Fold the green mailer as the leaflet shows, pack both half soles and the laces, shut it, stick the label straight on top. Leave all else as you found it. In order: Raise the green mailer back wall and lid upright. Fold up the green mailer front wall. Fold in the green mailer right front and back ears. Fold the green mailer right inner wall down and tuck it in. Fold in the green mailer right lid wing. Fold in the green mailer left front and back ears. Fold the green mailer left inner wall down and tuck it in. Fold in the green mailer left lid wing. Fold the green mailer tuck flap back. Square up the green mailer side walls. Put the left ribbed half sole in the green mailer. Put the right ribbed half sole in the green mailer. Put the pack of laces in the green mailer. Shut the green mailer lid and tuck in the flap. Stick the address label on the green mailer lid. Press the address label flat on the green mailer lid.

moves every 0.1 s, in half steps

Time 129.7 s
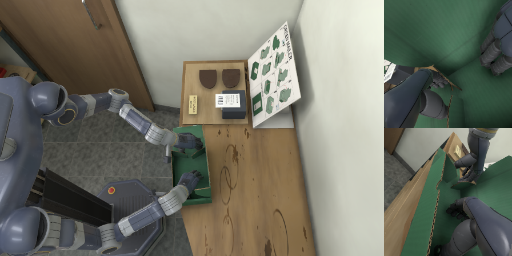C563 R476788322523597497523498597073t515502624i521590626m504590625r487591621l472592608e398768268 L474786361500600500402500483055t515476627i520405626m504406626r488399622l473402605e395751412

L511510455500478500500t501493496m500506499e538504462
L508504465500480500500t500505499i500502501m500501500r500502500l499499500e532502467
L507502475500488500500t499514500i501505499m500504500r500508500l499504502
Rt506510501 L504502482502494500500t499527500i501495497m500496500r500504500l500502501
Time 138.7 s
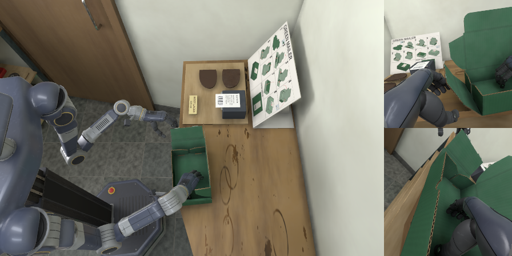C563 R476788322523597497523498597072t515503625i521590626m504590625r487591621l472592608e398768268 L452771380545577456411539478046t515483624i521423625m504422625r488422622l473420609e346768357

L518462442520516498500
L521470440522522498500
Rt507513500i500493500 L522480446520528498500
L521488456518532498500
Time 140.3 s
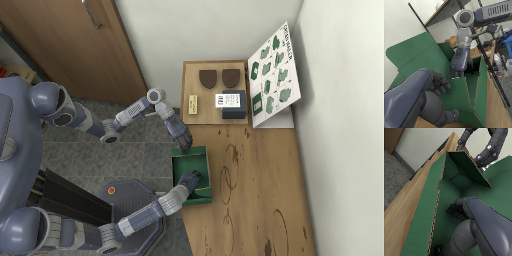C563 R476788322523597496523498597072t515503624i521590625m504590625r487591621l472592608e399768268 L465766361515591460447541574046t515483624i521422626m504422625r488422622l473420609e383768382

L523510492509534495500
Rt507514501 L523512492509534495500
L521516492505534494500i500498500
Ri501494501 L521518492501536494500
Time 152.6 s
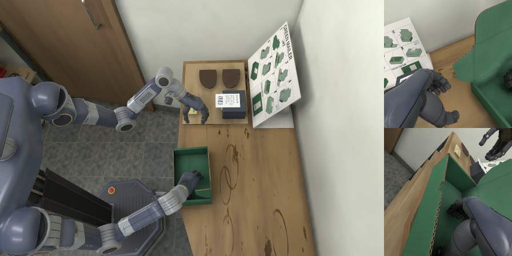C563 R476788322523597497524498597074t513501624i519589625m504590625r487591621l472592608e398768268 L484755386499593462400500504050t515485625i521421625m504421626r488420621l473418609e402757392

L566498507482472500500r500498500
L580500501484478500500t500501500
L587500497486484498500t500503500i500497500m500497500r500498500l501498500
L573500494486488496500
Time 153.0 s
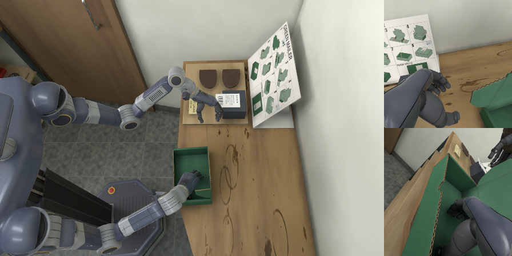C563 R476788322523597497524498597074t513501624i519589625m504590625r487591621l472592608e398768268 L501754387506587451401499487054t515487625i521419625m504419626r488418621l472416609e410752391

L552502488484492496500i500498500l500498500
L529502471480496496500
L513502455476502495500
L505504450476504495500
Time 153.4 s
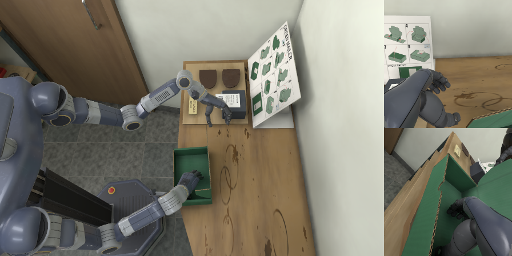C563 R476788322523597497524498597074t513501624i519589625m504590625r487591621l472592608e398768268 L508754381509578438401499484057t515489625i521417625m504417626r488417621l473415609e412751389

L501504454478504496500
L481504474486498496500
L458504495496492500500e458532495
L442506498
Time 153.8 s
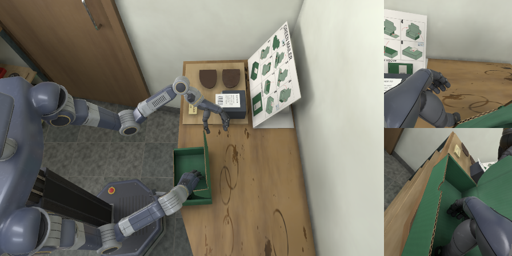C563 R476788322523597497524498597074t513501624i519589625m504590625r487591621l472592608e398768268 L504754375512571431401500483057t515489625i521417625m504417626r488417621l472415609e407756386

L439506489500498500500
L449506472
L462504462t500504500
L479502468t501506500
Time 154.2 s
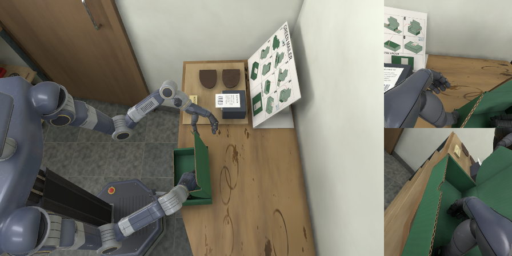C563 R476788322523597497523498597074t513501624i519589625m504590625r487591621l472592608e398768268 L492755370513571431402500481053t513485624i521417625m504417626r488417621l472414609e398762383

L494500483t502507500
Lt503508500
Lt503508500
Lt504508500
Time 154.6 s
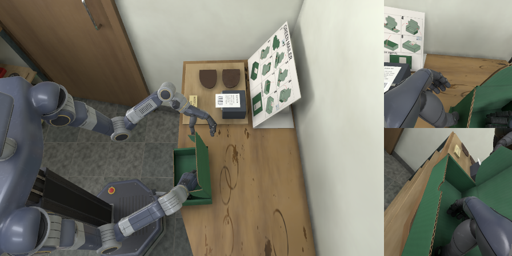C563 R476788322523597497523498597074t513501624i519589625m504590625r487591621l472592608e398768268 L491755369513571431402500482056t514488624i521417625m504417626r488417621l472414609e397763382

hold
Lt503507500
L501500492t501501500i500503500m500503499r500502500l500502500
L499498472t500495500i500502500m500502499
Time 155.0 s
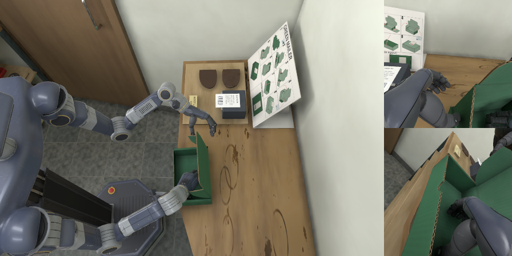C563 R476788322523597497524498597074t513501624i519589625m504590625r487591621l472592608e398768268 L491755369513571431402500482058t515490624i521417625m504417626r488417621l473415609e397763382

L497496451t501488499i500505499m500503499r500505500l500505500
L500498448t502479497i500510499m500505499r500505500l500504500
L503500454t502479497i500512499m500507500r500506500l500506500
L506502462t502478495i500513498m500509499r500505500l500505500
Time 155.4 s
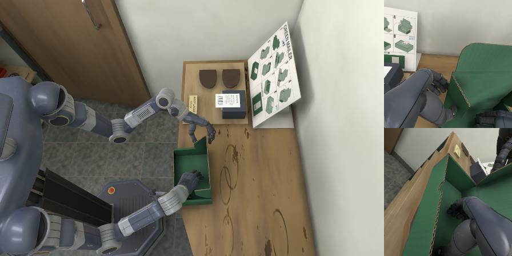C563 R476788322523597497524498597074t513501624i519589625m504590625r487591621l472592608e398768268 L491754359513571431402500482031t515471622i521427625m504423624r488423621l473421609e396764380

L509502469i500510498m500508499r500507500l500507500
L509502471t503485495i500511498m500507499r500505500
L509500475t502491497
L508500479t503489497i499512498m500509499r500504499l500506500
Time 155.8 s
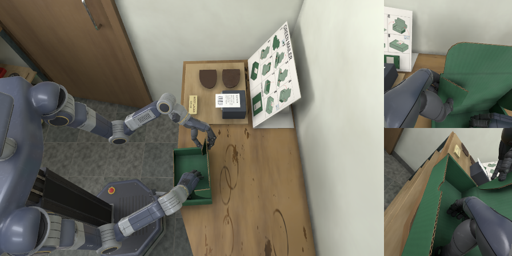C563 R476788322523597497524498597074t513501624i519589625m504590625r487591621l472592608e398768268 L492755354513571431402500482009t515458619i521435623m504432624r488429621l473427609e396764378

L508498481500500500500i499512498m500508499l500507500
L508498485t502492498i500511497m500507499r500503500l500507500
L506500485t503490497i500511497m500506499r500502500l500505500
Lm500506499r500502500l500504500
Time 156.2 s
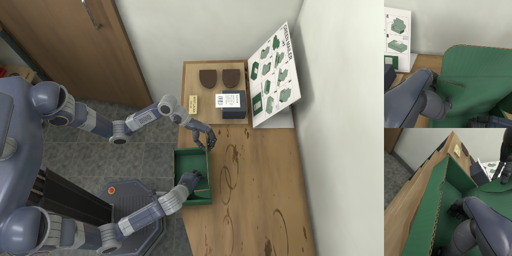C563 R477788322523597497524498597074t513500624i519588625m504590625r487591621l472592608e398768268 L493754352513571431402500481003t514455619i521439624m504436624r488433621l473435609e397763378

Lr500502500l500503500
Lt503492497i500510497m501507498l500503500
Lt503495498i500509497
L502502486t503497499i500507498m500505498
Lt503499501i500506499m500504499
Lt503500501i500504499
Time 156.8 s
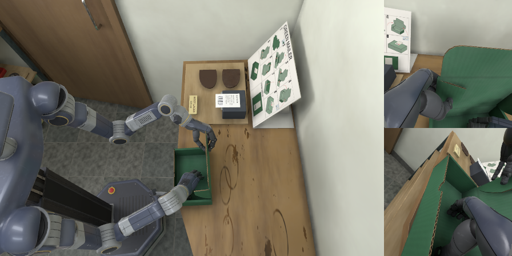C563 R477788322523597497524498597074t513500624i519588625m504590625r487591621l472592608e398768268 L494754352514571431402500481004t514457620i521440624m504437624r488434621l473439609e397763378

hold
Lt502499500i500502499l500501500
Lt502500500i500501500m500502500
L497502494t501500500m500501500
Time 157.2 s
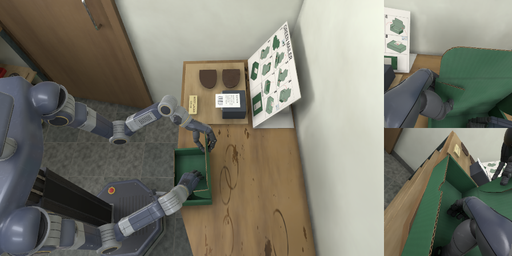C563 R477788322523597497524498597074t513500624i519588625m504590625r487591621l472592608e398768268 L493754352513571431402500481006t514460622i521440624m504438625r488434621l472440609e397763378

L492502497t500501500i500499500m500499500r500499500l500499500
L490502503t500501500i500498500m500497500r500497500l500497500
L493502507t500499500i500499500m500500499r500499500l500499500
L496502516t501500500i500499500m500500499r500499500l500499500
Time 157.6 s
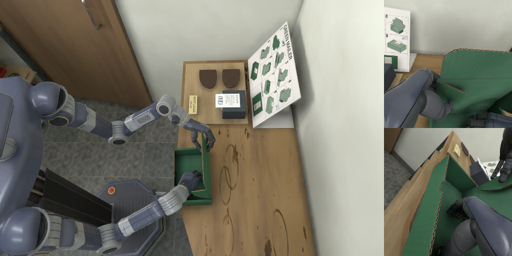C563 R477788322523597496524498597074t513501624i519589625m504590625r487591621l472592608e398768268 L492754352513571431402500482011t514462622i521437625m504435625r488431621l472438609e396764378

L498502522t501503500i500497500m500498500r500497500l500496500
L497500524t501517501i500486500m500488500r500490500l501487500
L499500526t501512501i500493500m500495500r500495500l500493500
L503500532t501520500i500488500m500489499r500490500l500488500
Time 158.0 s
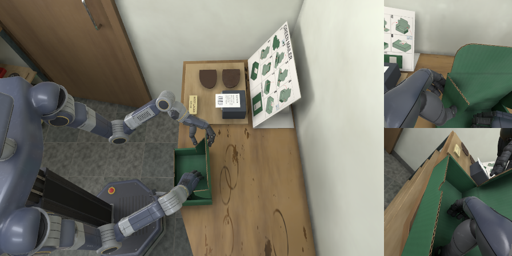C563 R477788322523597496524498597074t513501624i519589625m504590625r487591621l472592608e398768268 L491755358513571431402500482034t515476624i521427625m504426625r488424621l472428609e396764379

L504500537t501514500i500496500m500496500r500496500l500494500
L506500539t500513500i500491500m500491500r500491500l501491500
L508502537t500505501m500496501r500496500l501494500
L506502521t500501501r500499500l500495500
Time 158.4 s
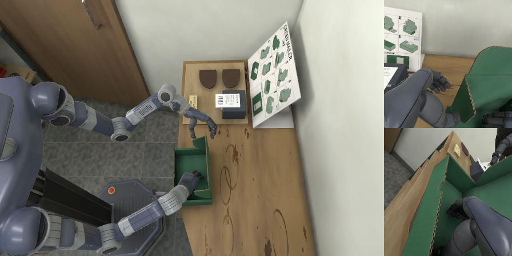C563 R477788322523597496524498597074t513501624i519589625m504590625r487591621l472592608e398768268 L492755367513571431402500482057t515490624i521418625m504418625r488416622l473418609e397763382

Ll499497500
hold
Ll500499500
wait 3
L500500498
hold
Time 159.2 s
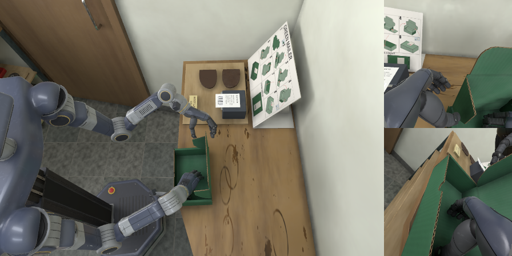C563 R477788322523597496524498597074t513501624i519589625m504590625r487591621l472592608e398768268 L492754367513571431402500482056t515489625i521418625m504418626r488417622l473415609e397763382

hold
L499490510509496489500
L498480522521492478500
L496476522523492474500
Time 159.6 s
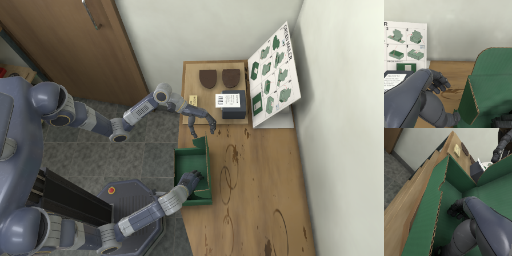C563 R477788322523597496524498597074t513501624i519589625m504590625r487591621l472592608e398768268 L492752370523575439403512478056t515489625i521418625m504418626r488417622l473415609e395764381

L494476519523494474500
L494478515523492474500
L495478511523492474500t500502500i500498501m500498500r500498500l500498500
L494476503523492474500
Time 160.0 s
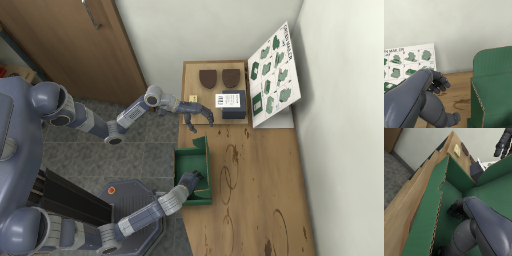C563 R477788322523597496524498597074t513501624i519589625m504590625r487591621l472592608e398768268 L491746374542579455409535477058t515490625i521416625m504417626r488416622l472414609e389766380

L492474497523492474500i500499500
L491470489523492476500
L488468485523492476500
L484464480523492474500
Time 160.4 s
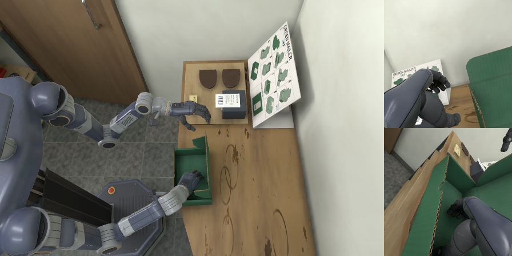C563 R477788322523597496524498597074t513501624i519589625m504590625r487591621l472592608e398768268 L488739373559575472420556480060t515491625i521416625m504416626r488415622l472413609e382769377

L481460474523494474500t500502500i500498500m500498500r500498500l500498500
L479458470521494474500
L480460464521492474500
L482466458523492474500
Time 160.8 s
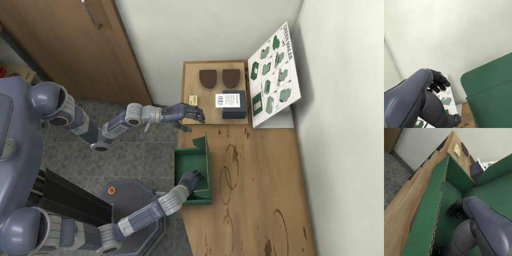C563 R477788322523597496524498597074t513501624i519589625m504590625r487591621l472592608e398768268 L484729366575565488434574487063t515492625i521414625m504414626r488414622l472411609e375771373

L487474450523492476500t500504500i500496500m500497500r500496500l500497499
L499488439521492478500
L514496427516494480500
L530502427514496485500t500501500
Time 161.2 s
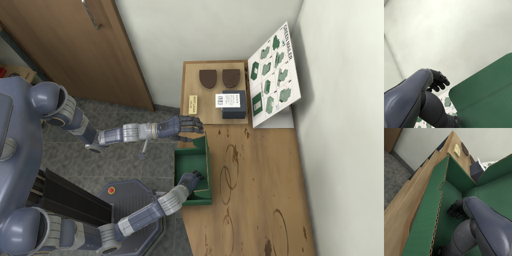C563 R477788322523597496524498597074t513501624i519589625m504590625r487591621l472592608e398768268 L485726352585553501447585496070t515496625i521411625m504411626r488410622l472408608e370771371

L539502436509498491500m500499500
L541502460505498494500
L540504482
L541512496
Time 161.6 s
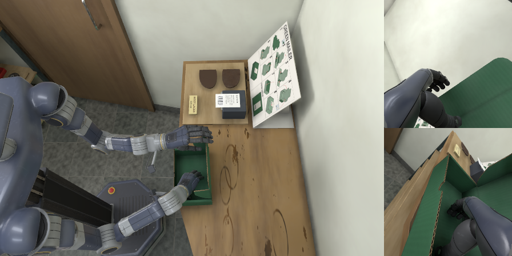C563 R477788322523597496524498597074t513501624i519589625m504590625r487591621l472592608e398768268 L494726345587550503450587498070t515496625i521410625m504411626r488410622l472408608e378770370

L536518502t500497500i500503500m500503500r500503500l500503501
L514530504500500496500t500495500i500504500m500502499
L490540501501500490500t500498500i500504500m500503500r500503500
L482538500500500486500t500496500i500504500m500505500r500505500l500504500
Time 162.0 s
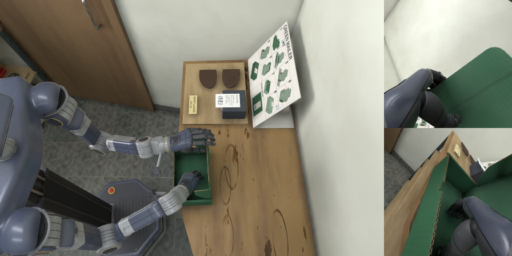C563 R477788322523597496524498597074t513501624i519589625m504590625r487591621l472592608e398768268 L495733346589545504455589498064t515493625i521414625m504414625r488413622l472410609e376771370

L484534500500500484500t500495500i500504500m500502500
L486540498500500484500t501485499i500508500m500503499r500505500l500502500
L492548501500498486500t501479497i499514500m500504499l501504501
L500554500500500486500t502475495i499519499m500506499r500504500l501506502
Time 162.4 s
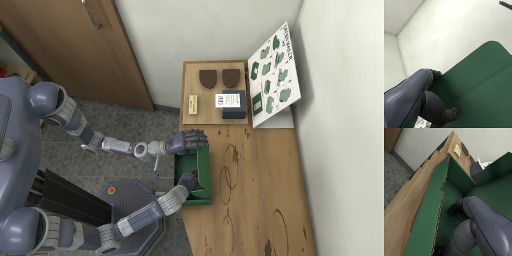C563 R476788322524597496524498597073t511502624i518590625m504590625r487591621l472592608e398768268 L490736346595531505469595498044t516475623i521413624m504419624r488418622l471408607e367771371

L506558499500502484500t501486497i499516500m500503500l502507502
L510562497500502484500t499518502i500504501m500497501r500503500l502507502
L508550497500500480500t498519504i500501501m500502501r500502500l501510501
L505552494500502482500i500504501m500505501r500504500l501509500
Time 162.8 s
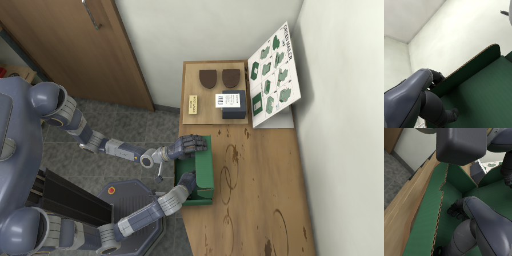C563 R476788322524597497524498597074t512501624i519590625m504590625r487591621l472592608e398768268 L490745346599516505484599499052t515483624i521416626m504416626r487417622l472418610e364771371

L505536494501502490500i500508500m500508500r500507500
Li500510500m500510499r500507499l500500499
L506514497i501510499m500510499r500506499l500498500
Li501510499m501510498r500506499
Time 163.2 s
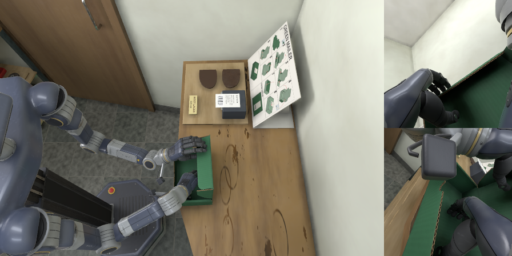C563 R476788322524597497524497597074t512501624i519590625m504590625r487591621l472592608e398768268 L490747346599512504488599499051t515485625i521419626m503418626r487422621l473420609e365771371

Li501510499m501510498
Lm501510498r501503500
Li500509499m501510498
Li500509499m501511498
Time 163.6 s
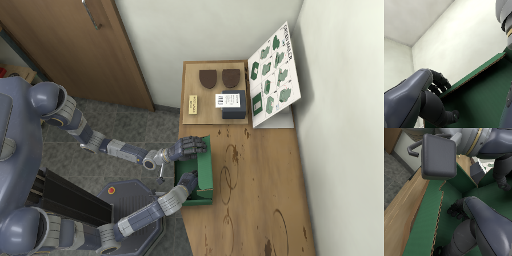C563 R476788322524597497524497597074t512501624i519590625m504590625r487591621l472592608e398768268 L490747346599512504488599499049t515485625i522421626m504420626r488424622l473420609e365771371

hold
Li499509499r500501500
R504502498500500500500 L504502498500500500500m500511498r500500499
Lm500511497r500499500
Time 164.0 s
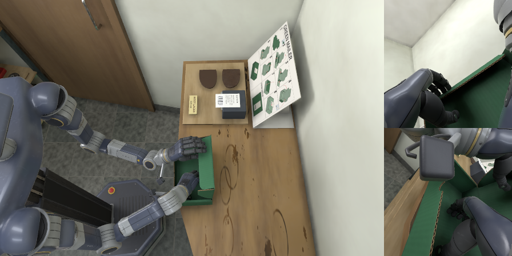C563 R477788322524597496524498597072t514503624i521590625m504590625r487591621l472592608e398768268 L491746345599511504489599499045t515485625i521425625m504425625r488424621l473420609e365771371

Li500506499r500497500
Lm500506498
Li500504499
Rt501503500 Li500502499m500504498
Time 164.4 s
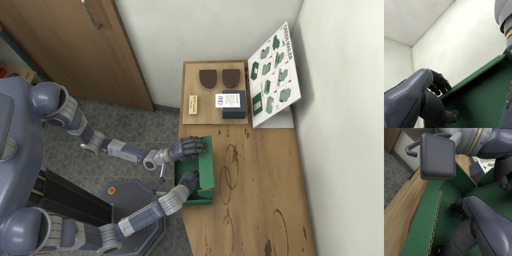C563 R477788322524597496524498597073t514502624i521590625m504590625r487591621l472592608e398768268 L491746345599511504489599499044t515485625i521426625m504425625r488422621l473420609e365771371

Ri500499500
R496512500502500502500 L502510502500500504500i500501500m499503499
R492520499502498502500 L502514502
R490526497502498504500 L502516502499500506500i500501500m499504500
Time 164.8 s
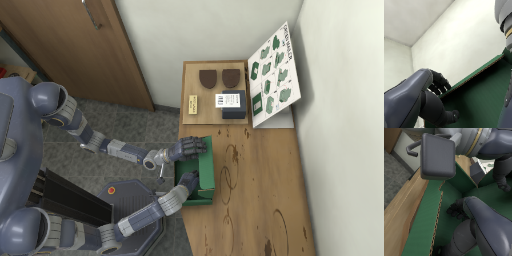C563 R476788322524597497523497597073t512502624i520590625m504590625r487591621l472592608e398768268 L490747345599512503488599499047t515485625i521423625m504422625r488422621l473420609e365771371

R488534497504496504500i501500500 L504516502
R490536497 L506514505500500504500m500505499
R494536495501498506500t505502501 Li500503500
L506512503m501507499
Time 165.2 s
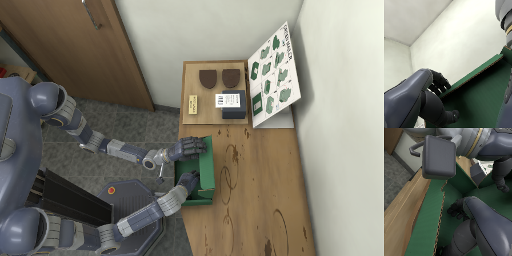C563 R476788322523597498523497597073t509503623i519591625m504590625r487591621l472592608e397768268 L490748345599514503486599500049t515485625i521421625m503420625r488422621l473420609e364771371

Li500504500
R496534498502498504500 Lm501508499
L508508503t500503500i500501500m500506499r500497500l500497500
L514490504501498512500m500505499
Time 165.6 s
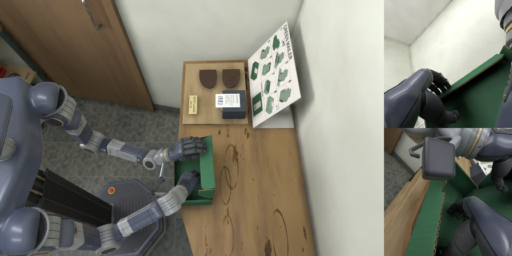C563 R476788322524597498523497597073t509502623i519590625m504590625r487591621l472592608e397768268 L491748346599515503485599500050t515486625i521421625m504420626r488420621l473418609e364771371

L524468505500498522500m500505498
L522458504497498524500t500505500i500496500m500499499r500495500l500497500
L514462504500500522500i500494500m500496500
L506468499500502518500t500503500m500495500l500497500
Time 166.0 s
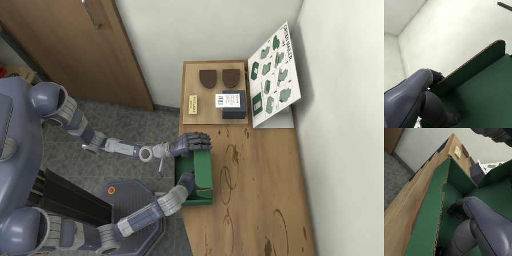C563 R476788322523597498523497597073t509502623i519590625m504590625r487591621l472592608e397768268 L494740346595532503468595499057t515491625i521417625m504420625r488415621l472414609e367771371

Rt506502501 L498476498498500518500t500504500i500495500m500493501r500496500l501498500
L490486499500500520500m500494501
L462494500500500518500
L429498502500500516500m500498500l500499500
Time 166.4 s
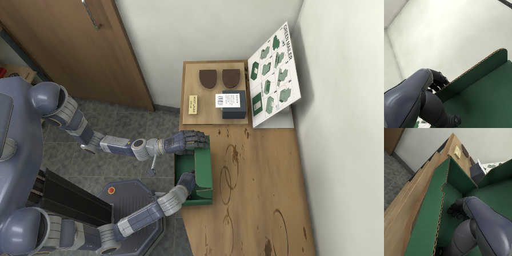C563 R476788322523597498523497597073t509502623i519590625m504590625r487591621l472592608e397768268 L487738346590544503456590498065t515494625i521413626m504413626r488412621l473413609e366771370

L413500505500500514500
L415500503501500510500l499498500
L436502501501500508500
L459504504e464492520
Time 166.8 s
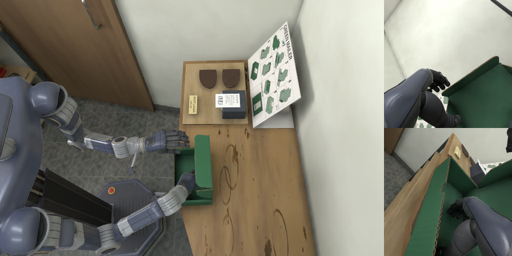C563 R476788322524597498523497597073t509502623i519590625m504590625r487591621l472592608e397768268 L470737347586550503450586499066t515494625i521413626m504413625r488412621l472410609e350770375

L482504502
L496502500
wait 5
L504502500
hold
hold
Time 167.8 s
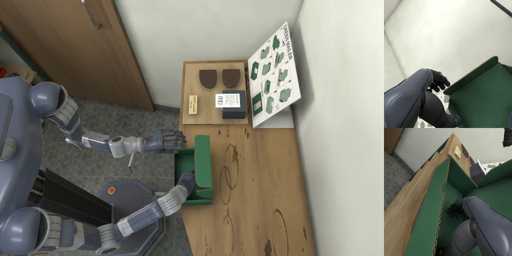C563 R476788322524597498523497597073t509502623i519590625m504590625r487591621l472592608e397768268 L468738347586550503450586499066t515494625i521413625m504413625r488412621l472410609e348769377

R490518495502496504500 L493508505498502516500
R487502495500496502500t506505501i502497500m500498500r500498500l500498501 L483514510497504530500
R484486496500496500500t506507501i502494501m500497500 L477514512496508534500
R482470498502496498500t505507501 L471512511498508534500t500497500i500502500m500502500r500502500l500502500
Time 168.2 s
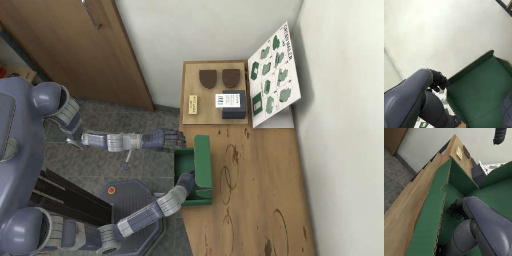C563 R474787321523597497521498598067t514506624i521588625m504589625r487590621l472591609e397769268 L465741349576565499435576499066t515494625i521413625m504413625r488412621l472410609e348770376

R484460498502496496500t501499500i500501500m500500501 L469512511499510532500t500496500
R486460496500494496500t500499500i500501500m500500501r500497500l500498500 L473516511501510532500t500498500
R487460495498494496500t500498500i500500499m500498500l500499500 L480520514504510533500t500495500i500503500m500502500
R487462495498494496500t500502500i500497500m500496500r500496500l500497500 L486524517506512533500t501489499i500507499m500504499r500504500l500503500
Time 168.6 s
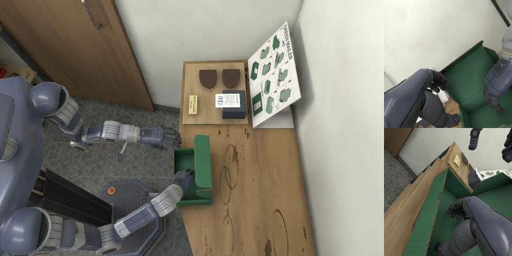C563 R471778321526597499517497599065t515508625i521587625m504588626r487587621l472589609e398768268 L459745352557582495418557505060t515491625i521415625m504415625r488414621l472412609e353771374

R487464493499494494500t501505500m500499499 L494526521515516528500t500499500i500501500m500501500
R487466489499492494500t500502500i500497501m500497500r500497500l500497500 L501528524522518520500t500492499i500505500m500504500
R488470485499492494500t500503500i500496500 L507528525523520515500t500504500i500498500m500501500
R490476483498494496500t500510500i500493500m500496500 L510524523521524512500t500501500i500501500m500503500r500502500l500502500
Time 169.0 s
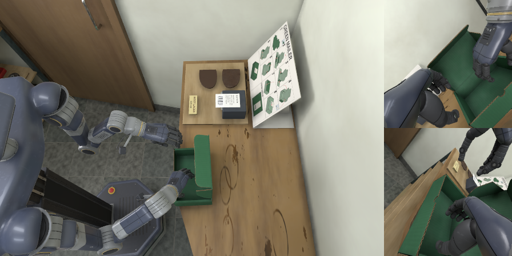C563 R469771318531595500511497599058t515511625i521583626m504584625r487584621l472585609e399768267 L459752357542591500412540523049t515483624i521420625m504419625r488417621l472415609e362771370

R490482483498494496500t500503500i500499500m500499500 L510520521519528510500
R492484483498494496500t500507499i500497500m500497500r500497500l500497500 L510518519519528506500
R494486483498496496500t500497500i500501500 L508516517518530504500
R496490483498496496500 L509514513516530504500r500502500l500502500
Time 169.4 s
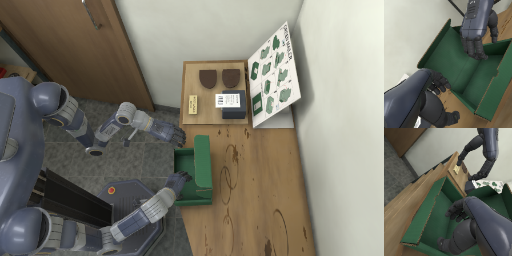C563 R468767315534594500507498600047t515517624i521579626m504581625r487581621l472583609e399768266 L461756362537593505417530548051t515486624i521420625m504420625r488419621l472417609e369771368

R496492485498496496500i500501500 L509514511516530504500t500495500i500503500m500501500
R496494485498496496500t500499500r500498500l500498500 L507516509516532504500t500498500i500502500m500502500
R496496485500496498500t500505500i500497500m500499500 L505514507516532502500t500495500i500503500
R497498488500496498500t500501500i500499500m499500500 L506514503514530502500t500501500i500501500
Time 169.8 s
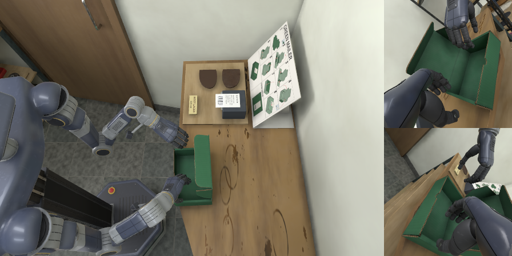C563 R467766311536593500504498600050t515515625i521580626m504580625r488579621l472581609e398768266 L463759364536593507431521570046t515483624i521422625m504422625r488421621l472419609e377770368

R497500488498496498500t500505500i500497500m500498500 L504514500514532502500i499500500
R497500488498496496500t500501500m500497500r500498500l500499500 L504512498512532499500t500501500i499500500r500503500l500502500
R499500488t500504500i500497500m500499500 L504512498512532499500t500495500i500502500m500501500
R499502488500498498500t500501500i500497500m500497500r500497500l500497500 L504514496512532499500t500497500i501503500m500503500l500503500
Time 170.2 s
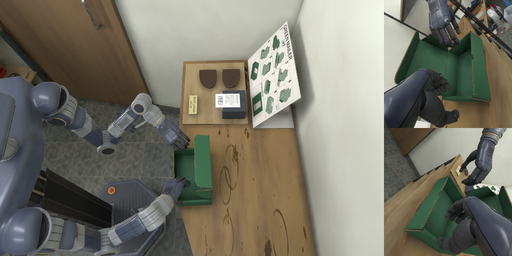C563 R467766309539592501501499600044t515518625i521577626m504577625r488578622l472580609e397768265 L464763364538592508451513586045t515483624i520423625m504422625r488423621l472421609e382769369

R499504488500496498500t500504500m500499500r500497500 L505512494512532499500t500495500m500502500r500502500
R500504486498496498500t500509498i500495499m500497499 L503512494510534499500t501489498i500507499m500504499
R500506486498498498500t500499500i500499500m500498500 L503512494510534499500t500498500i500501500m500501500
R497506488500498498500t500497500i500501500 L503512494510532499500t499504500m500501500
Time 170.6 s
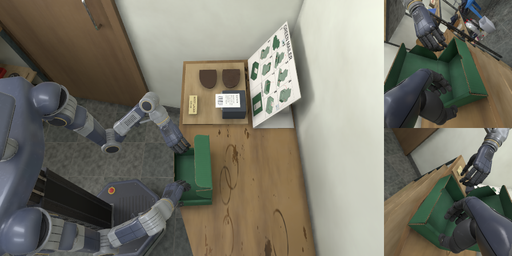C563 R468767306540592501499499600034t515524624i521572625m504575625r488575622l472577609e396769265 L466766363540591505475505597032t516474624i521429625m504426625r488425621l472423609e387768370

R497506488500496496500 L503510490508532499500
R499506488 L503510492508530497500
L500506496506520499500t500501500
L500502498
